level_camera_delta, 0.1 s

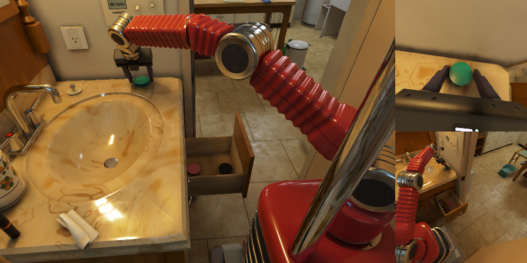R -237 475 913, -4 86 51, 100 0 7, 74. Camera 1440, 0 64 77, 100 1 0

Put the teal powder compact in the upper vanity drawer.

R500501500500500499495
